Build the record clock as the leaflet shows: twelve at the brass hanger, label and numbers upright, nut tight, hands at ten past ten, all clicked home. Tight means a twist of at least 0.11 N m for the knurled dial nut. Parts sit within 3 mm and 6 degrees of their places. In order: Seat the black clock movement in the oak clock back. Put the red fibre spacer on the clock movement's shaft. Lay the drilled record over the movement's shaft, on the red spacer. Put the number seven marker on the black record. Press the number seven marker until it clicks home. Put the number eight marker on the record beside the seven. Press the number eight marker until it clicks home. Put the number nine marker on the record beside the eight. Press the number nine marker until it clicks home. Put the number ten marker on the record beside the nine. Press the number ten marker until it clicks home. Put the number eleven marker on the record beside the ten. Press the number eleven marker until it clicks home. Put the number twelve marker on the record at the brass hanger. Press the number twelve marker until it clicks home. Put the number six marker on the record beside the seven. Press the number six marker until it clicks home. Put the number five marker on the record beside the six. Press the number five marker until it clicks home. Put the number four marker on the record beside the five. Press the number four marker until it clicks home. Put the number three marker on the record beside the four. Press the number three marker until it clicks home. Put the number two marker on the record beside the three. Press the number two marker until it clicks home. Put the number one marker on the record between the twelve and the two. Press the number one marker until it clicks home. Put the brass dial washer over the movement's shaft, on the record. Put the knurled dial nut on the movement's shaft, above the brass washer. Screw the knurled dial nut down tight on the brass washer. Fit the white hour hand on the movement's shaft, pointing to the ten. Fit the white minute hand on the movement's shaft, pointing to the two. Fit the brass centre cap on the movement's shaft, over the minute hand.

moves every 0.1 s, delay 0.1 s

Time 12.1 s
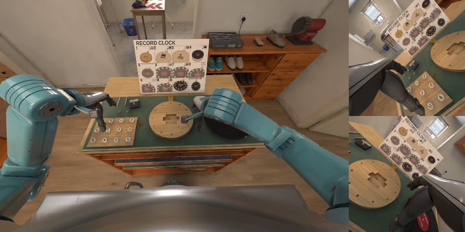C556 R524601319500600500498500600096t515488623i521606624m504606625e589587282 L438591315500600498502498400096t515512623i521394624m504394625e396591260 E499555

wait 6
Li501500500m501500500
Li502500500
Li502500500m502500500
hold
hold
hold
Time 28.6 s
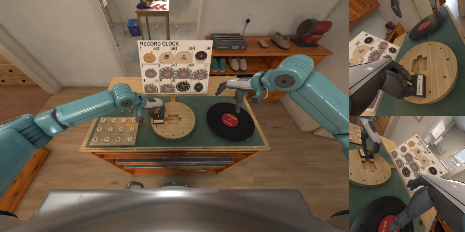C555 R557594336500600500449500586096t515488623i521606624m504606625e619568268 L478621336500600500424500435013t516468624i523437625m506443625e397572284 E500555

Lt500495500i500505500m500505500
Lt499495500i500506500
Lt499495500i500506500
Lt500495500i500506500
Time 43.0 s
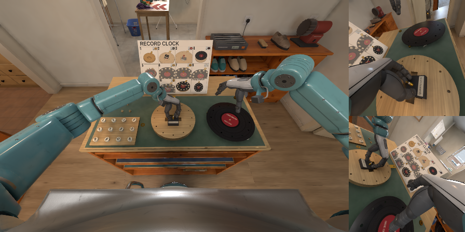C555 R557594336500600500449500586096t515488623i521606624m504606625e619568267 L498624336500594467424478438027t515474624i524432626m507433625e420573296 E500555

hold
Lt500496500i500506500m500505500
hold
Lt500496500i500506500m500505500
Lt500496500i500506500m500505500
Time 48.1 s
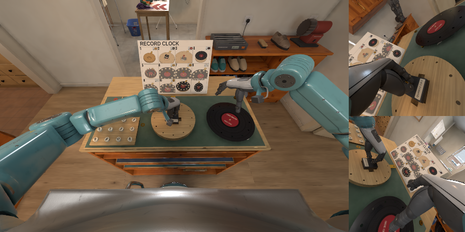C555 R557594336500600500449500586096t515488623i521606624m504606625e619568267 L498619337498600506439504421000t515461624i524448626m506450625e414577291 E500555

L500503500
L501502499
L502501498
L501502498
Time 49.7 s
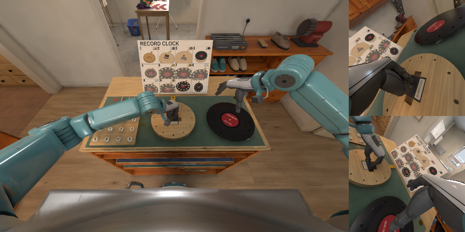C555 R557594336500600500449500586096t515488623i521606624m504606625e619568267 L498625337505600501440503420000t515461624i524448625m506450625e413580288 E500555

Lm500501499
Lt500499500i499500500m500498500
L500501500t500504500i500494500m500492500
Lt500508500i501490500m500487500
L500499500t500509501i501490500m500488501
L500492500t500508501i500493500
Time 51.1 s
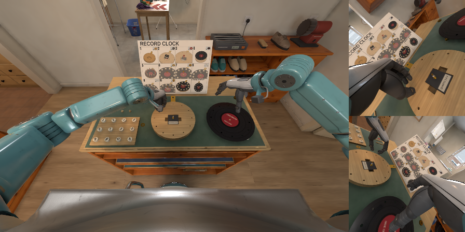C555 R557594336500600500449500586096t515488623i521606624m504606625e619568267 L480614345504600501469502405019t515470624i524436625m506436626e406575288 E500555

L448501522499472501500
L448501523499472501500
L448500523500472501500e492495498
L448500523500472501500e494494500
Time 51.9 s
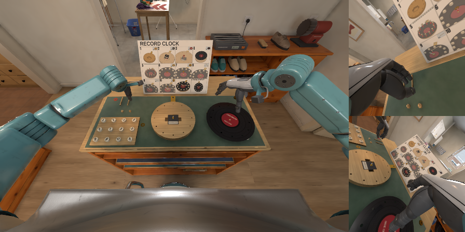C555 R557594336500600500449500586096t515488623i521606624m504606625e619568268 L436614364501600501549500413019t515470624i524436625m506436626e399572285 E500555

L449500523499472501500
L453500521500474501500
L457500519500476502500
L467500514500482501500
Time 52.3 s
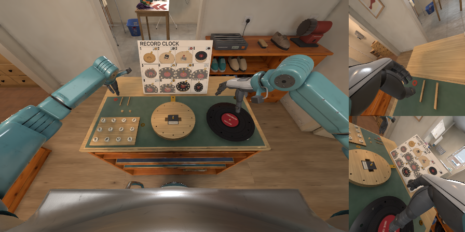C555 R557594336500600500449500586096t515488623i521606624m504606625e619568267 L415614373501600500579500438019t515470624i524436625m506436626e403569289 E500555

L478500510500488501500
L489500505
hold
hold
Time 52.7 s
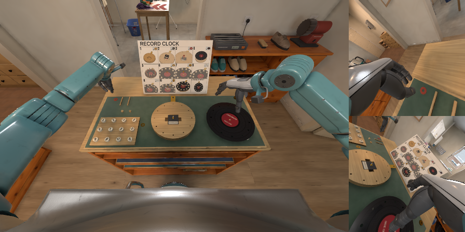C555 R557594336500600500449500586096t515488623i521606624m504606625e619568267 L407614377500600500587500451019t515470624i524436625m506436626e407567293 E500555

hold
L500502501500499500500
L501503501
L501502501
hold
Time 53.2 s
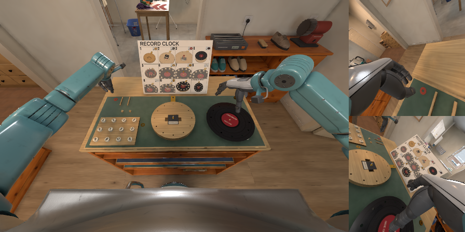C555 R557594336500600500449500586096t515488623i521606624m504606625e619568267 L407615377500600500588500452019t515470624i524436625m506436626e408567294 E500555

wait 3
Lt500501500i500498500m500501499
Lt500510502i499488503m499508494
Lt500524502i496473502m499519476
Lt500535499i493466498m500517462
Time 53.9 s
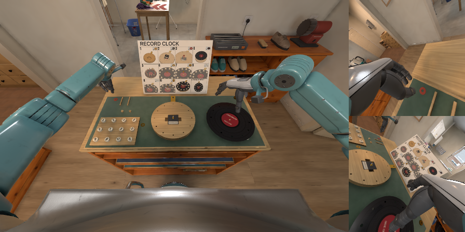C555 R557594336500600500449500586096t515488623i521606624m504606625e619568267 L407615377500600500588500452022t515473625i524432627m506439623e408567294 E500555

Lt501531497i494472496m501508462
Li495484496m501502478
Lt500509498m500502491
Lm500500495
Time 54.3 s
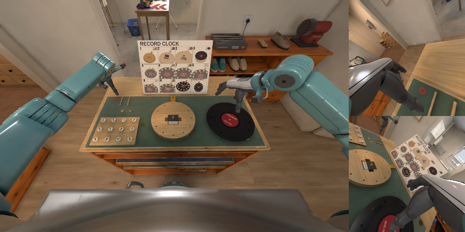C555 R557594336500600500449500586096t515488623i521606624m504606625e619568267 L407615377500600500588500452069t515509624i517395624m506456580e408567294 E500555

hold
L500501500t500494502i500506502
L500503500t500489501i500511502m500500499
L500505500t500486501i500512501
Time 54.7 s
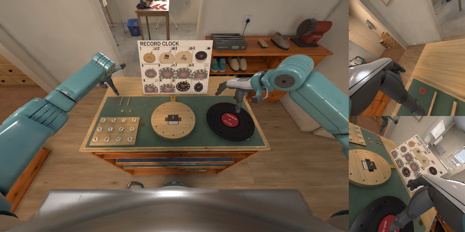C555 R557594336500600500449500586096t515488623i521606624m504606625e619568267 L407615377500600500588500452070t515511623i515395624m506456575e408567294 E500555

L500506500t500489498i500511498
L500507500t500491494i500510491
L500507500t500489487i500513483
L500506500t501490484i501511485
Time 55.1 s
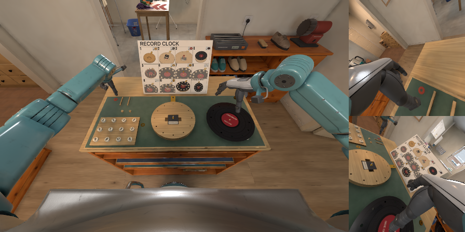C555 R557594336500600500449500586096t515488623i521606624m504606625e619568267 L407618377500600500588500452045t515495622i515413622m506456574e408568294 E500555

L500506500t501490488i502510491
L500506500t501488494i501509498
L500506500t500498498i500500499
L500506500t500497499i500502499m500500497
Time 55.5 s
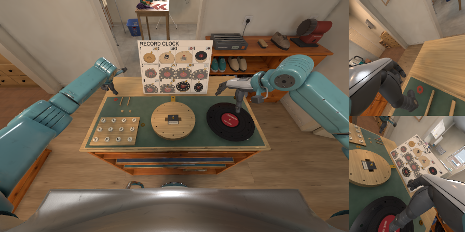C555 R557594336500600500449500586096t515488623i521606624m504606625e619568267 L407620377500600500588500452024t517481607i517428607m506456574e409569294 E500555

L500506500t500499500i500503500m501500500
Lm500500501
L500501500t500497500
Lt500499500i500501500
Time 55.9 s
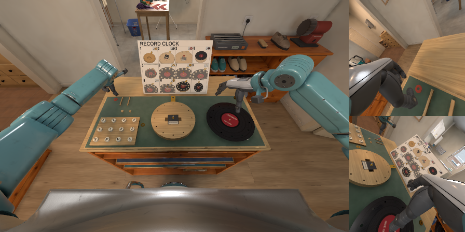C555 R557594336500600500449500586096t515488623i521606624m504606625e619568267 L407622377500600500588500452019t517478607i517431607m506456574e410569293 E500555

Lt500497499i500502499m500500497
Lt500501500i500501500m501500500
Lt500499500i500502500m500500499
Li500499501m500500502
hold
Lm500500501
L500505500
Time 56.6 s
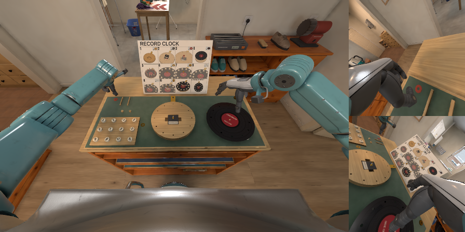C555 R557594336500600500449500586096t515488623i521606624m504606625e619568267 L407622377500600500588500452016t517475606i517432608m506456574e410570293 E500555

L501512500
L501520500
L501525500
L500524500
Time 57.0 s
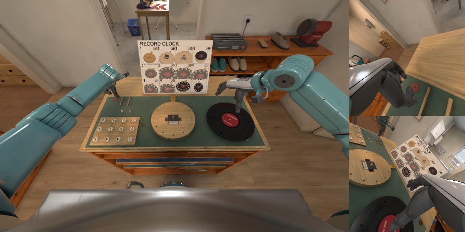C555 R557594336500600500449500586096t515488623i521606624m504606625e619568267 L407628377500600500588500452016t517475606i517432608m506456574e411571293 E500555

L500518500
L500513500
L500510500
L500507500
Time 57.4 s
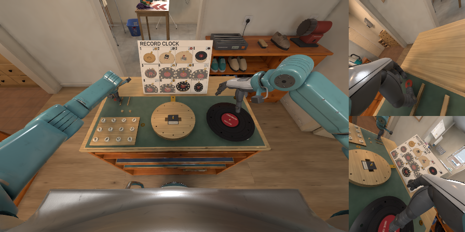C555 R557594336500600500449500586096t515488623i521606624m504606625e619568267 L407636377500600500588500452016t517475606i517431608m506456574e415573294 E500555

Lt501500500
L500505500
hold
hold
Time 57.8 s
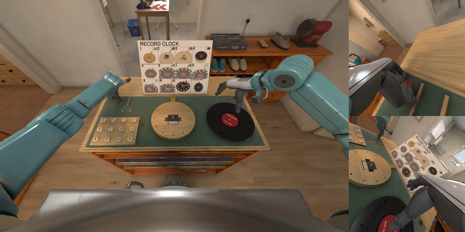C555 R557594336500600500449500586096t515488623i521606624m504606625e619568268 L407636377500600500587500452016t516475606i517431608m506456574e415573294 E500555

hold
Lt502495500i501505500
L501503499
L500502499t501495500i500505500
L501501500i500505500
Li500505500
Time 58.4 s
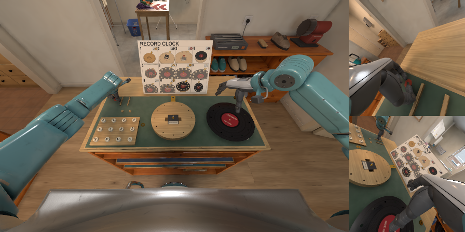C555 R557594336500600500449500586096t515488623i521606624m504606625e619568268 L407636377500600500587499452008t517470606i518436608m506456574e415573294 E500555

Lt501499500i500501500
L500500500t501497500
Lt501496500
Lt500496500
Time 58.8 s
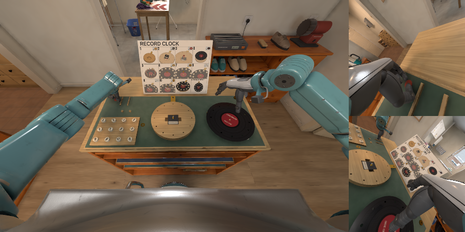C555 R557594336500600500449500586096t515488623i521606624m504606625e619568268 L407636377500600500587500452005t518468606i518439608m506456574e415574294 E500555

L499501500t500497500
Lt500498500
Li500499500
Lt500498501
hold
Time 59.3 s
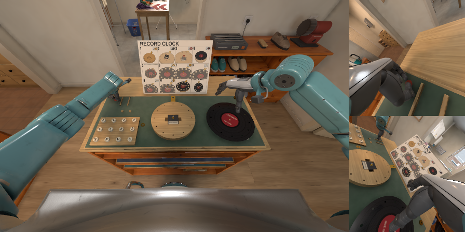C555 R557594336500600500449500586096t515488623i521606624m504606625e619568268 L407636377500600500588500452001t518463606i518438608m506456574e415574294 E500555

hold
Lt500499500
Lt500499500
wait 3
Lt500503500i500502499
Lt500501499i501504498m500500497
Lt500500499
Lm500500497
Li500501500m500500497
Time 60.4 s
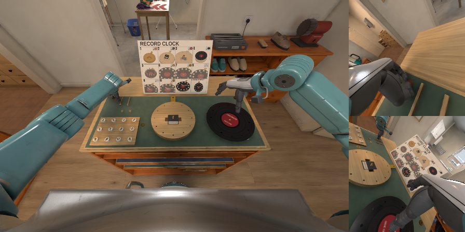C555 R557594336500600500449500586096t515488623i521606624m504606625e619568267 L407636377500600500588500452000t518462605i519441606m506456572e415574294 E500555

Lt500499500i500501500m500500497
Lm500500497
Li500501500m500500497
Lt500499500i500501500m500500497
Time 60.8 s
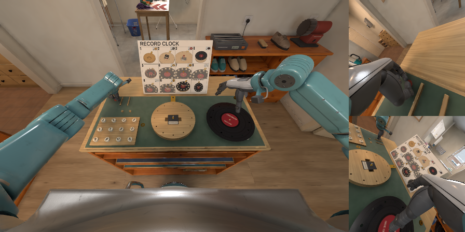C555 R557594336500600500449500586096t515488623i521606624m504606625e619568267 L407636377500600500588500452000t518461605i519442606m506456568e415574294 E500555

Li500501500
Lt500499500i500501500m500499498
Lt500499500i500501500
Lt500498500i500501500
L500501500t500501501i500500501m500501510
L500502500t499498501i500503501
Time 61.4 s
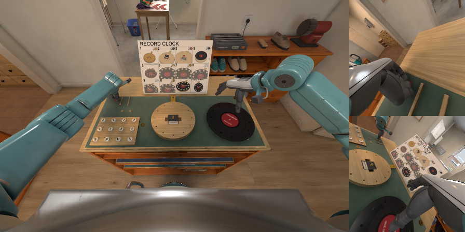C555 R557594336500600500449500586096t515488623i521606624m504606625e619568267 L407636377500600500588500452000t518459605i519444606m506456565e415574294 E500555

Lt499497501
Li500503501
Lt500502500i500504501
Lt501500499i500501500
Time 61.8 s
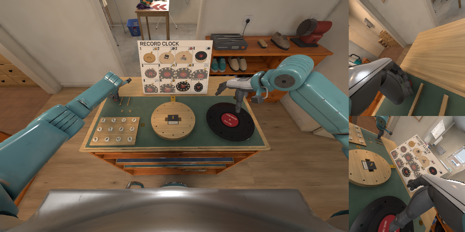C555 R557594336500600500449500586096t515488623i521606624m504606625e619568268 L407636377500600500588501452000t517458606i519446607m507457574e415573294 E500555

L500502499t501496498i501502499m500500497
hold
Li500502499m500500497
Lm500500497
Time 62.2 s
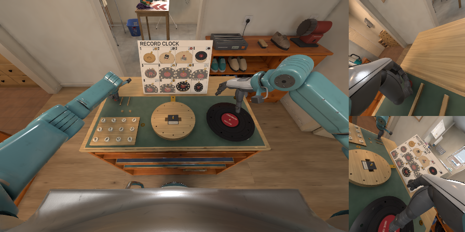C555 R557594336500600500449500586096t515488623i521606624m504606625e619568268 L407636377500600500588501452000t518458606i519447607m507457571e415574294 E500555

L500500500m500500497
Lm500500497
Lm500500497
Lm500500497
Lm500500497
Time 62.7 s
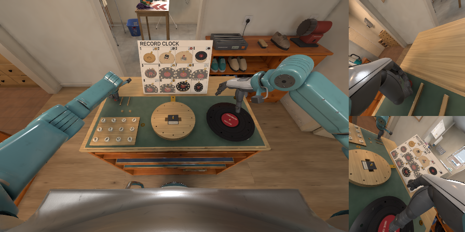C555 R557594336500600500449500586096t515488623i521606624m504606625e619568267 L407636377500600500588500452000t518458606i519447607m507456567e415574294 E500555

hold
Lt500501499i500499500m500499500
Lt500508501i499492501m500499504
Lt499513499i498486501m500500504
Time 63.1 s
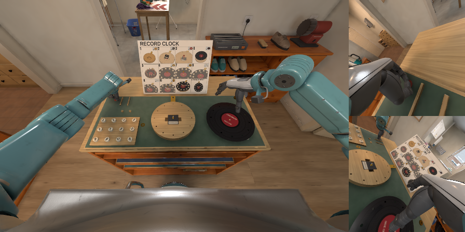C555 R557594336500600500449500586096t515488623i521606624m504606625e619568267 L407636377500600500588500452000t518459606i519446607m507456565e415574294 E500555

Lt499514500i498486501m499501507
Lt500511501i499490500m499500506
Lt500506501i500497500m500500505
Lt500505501m500500502
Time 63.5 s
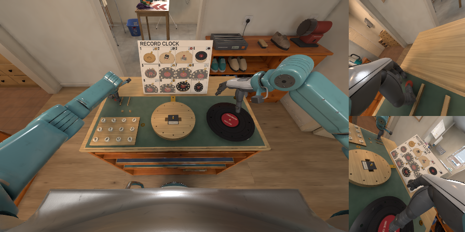C555 R557594336500600500449500586096t515488623i521606624m504606625e619568267 L407636377499600500588500452013t517472606i517430608m506456573e415573294 E500555

Li500501500
L502495500t501504501
L502488500t501504502
L501478500500501500500
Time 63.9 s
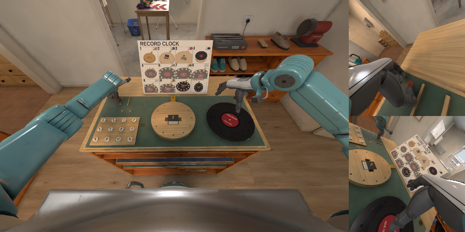C555 R557594336500600500449500586096t515488623i521606624m504606625e619568267 L407635377500600500588500452016t517475606i517431608m506456574e415573294 E500555

L500470500500503500500t500499500
L500473500500505500500
L500481500500507500500
L500491500500506500500
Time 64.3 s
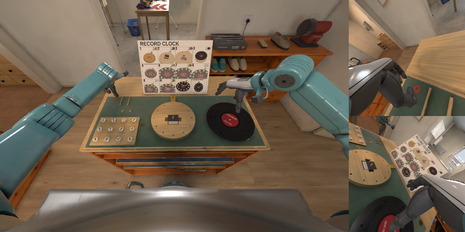C555 R557594336500600500449500586096t515488623i521606624m504606625e619568268 L407624377500600500585500447017t517475607i517431608m506457574e410571293 E500555

hold
L500500500
hold
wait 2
L502508499
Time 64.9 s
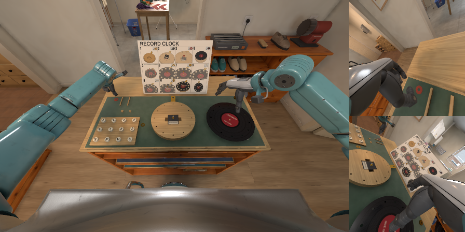C555 R557594336500600500449500586096t515488623i521606624m504606625e619568267 L407622377500600500583500444016t517475607i517431608m506457574e408571292 E500555

L503516499
L503523499
L502524499
L501521499
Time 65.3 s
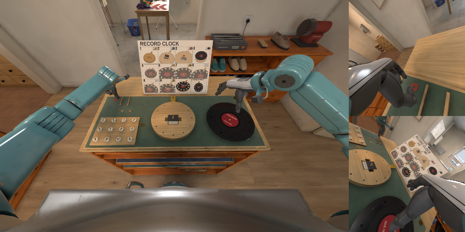C555 R557594336500600500449500586096t515488623i521606624m504606625e619568267 L408629377500600500583500444016t517475607i517431608m506457574e409573291 E500555

L500515500
L500511500
L500509500
L500505500
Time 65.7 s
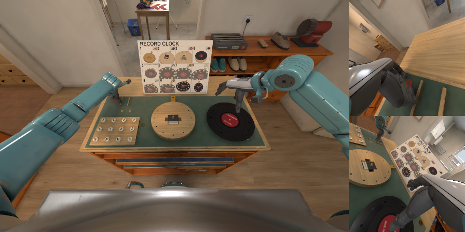C555 R557594336500600500449500586096t515488623i521606624m504606625e619568267 L408636377500600500583500444016t517475607i517431608m506457574e412575291 E500555

hold
hold
Lt500499500
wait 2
Lt501495500i501505500
hold
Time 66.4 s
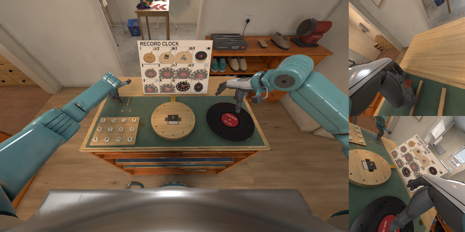C555 R557594336500600500449500586096t515488623i521606624m504606625e619568268 L408636377500600500583500444016t517475607i517431608m506457574e412575292 E500555

L500502500i501505500
Li500505500
L500501500t500497500i500505500
Li500505500
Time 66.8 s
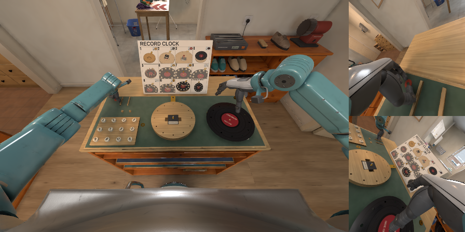C555 R557594336500600500449500586096t515488623i521606624m504606625e619568268 L408636377500600500583500444008t517471607i518438608m506457574e412575292 E500555

Lt501497500i501505500
Lt501497500i501505500
Lt501496500i501505500
Lt500496500i500505500
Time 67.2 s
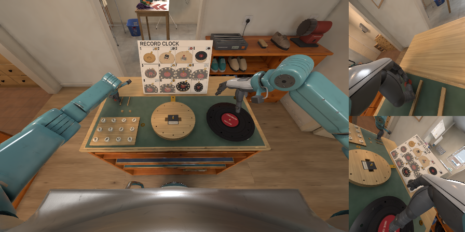C555 R557594336500600500449500586096t515488623i521606624m504606625e619568267 L408636377500600500583500444002t518467607i519444608m506457574e412575291 E500555

Lt500496499
Lt500497499i500503499
L500501500t500497500
Lt500497500i500501500
Lt500496500
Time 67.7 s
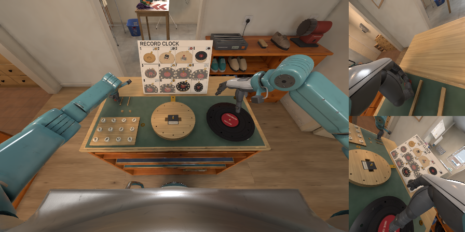C555 R557594336500600500449500586096t515488623i521606624m504606625e619568267 L408636377500600500583500444000t518462607i519449608m506457574e412575291 E500555

Lt500495500
Lt500499499i500502499
L499501500t500497498i501504498m500500497
hold
Lt500498498i500502498
Lt500505501i499494500m500500501
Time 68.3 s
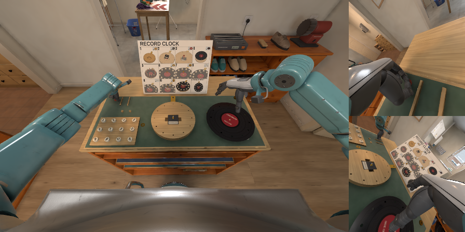C555 R557594336500600500449500586096t515488623i521606624m504606625e619568267 L408636377500600500583500444000t517460606i520449608m506457572e412575291 E500555

Lt500511501i498485500m500500502
Lt500513501i498484500m500500502
Lt500512501i499488500m500500502
Lt500510501i499495500
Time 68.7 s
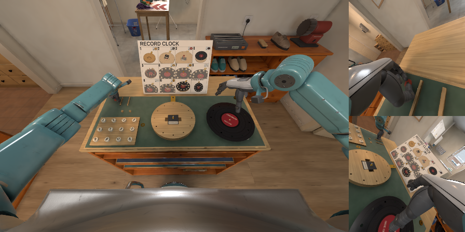C555 R557594336500600500449500586096t515488623i521606624m504606625e619568267 L408636377500600500583500444007t517469607i518436607m506457573e412575291 E500555

Lt500509500
hold
L503498499
L502491500t501503499
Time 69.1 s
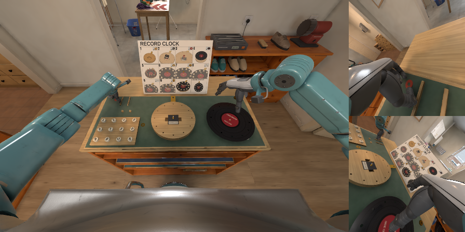C555 R557594336500600500449500586096t515488623i521606624m504606625e619568268 L408636377500600500583500444018t516477606i517431607m506457574e412575291 E500555

L500481500t501500500
L499471500500502500500t500496500
L499472500500504500500
L500479500500507500500t500497500
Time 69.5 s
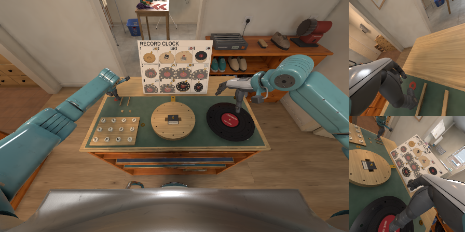C555 R557594336500600500449500586096t515488623i521606624m504606625e619568267 L408629376500600500582500443019t517478606i517431607m506457574e409573291 E500555

L500488500500507500500t500498500
hold
hold
hold
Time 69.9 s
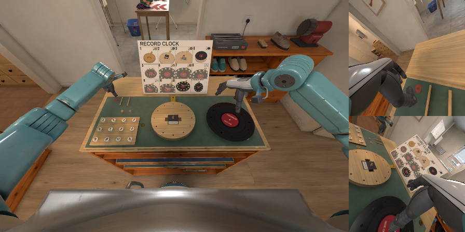C555 R557594336500600500449500586096t515488623i521606624m504606625e619568267 L408622376500600501577501437016t517475606i517431607m506457574e405572290 E500555

hold
hold
L501508501
L501516501
L501522500
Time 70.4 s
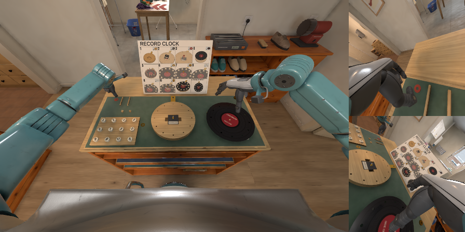C555 R557594336500600500449500586096t515488623i521606624m504606625e619568268 L408625377500600500577500437015t517475606i517431607m506457574e406572290 E500555

L500523500
L500520500
L500515500
L500511500
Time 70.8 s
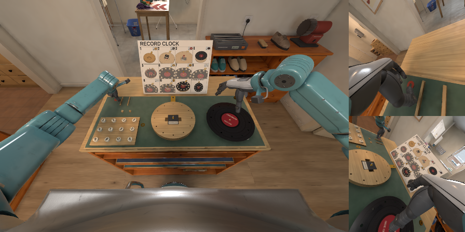C555 R557594336500600500449500586096t515488623i521606624m504606625e619568267 L408633377500600500577500437015t517475606i517431607m506457574e409575290 E500555

L500509500500500500500
L500505500
hold
hold
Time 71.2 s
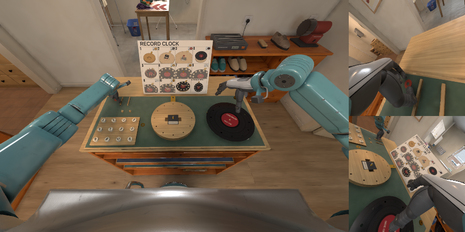C555 R557594336500600500449500586096t515488623i521606624m504606625e619568268 L408636377500600500577500437016t517475606i517431607m506457574e410576290 E500555

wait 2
Lt501496500i501505500
hold
L500501500
Lt500497500i500505500
hold
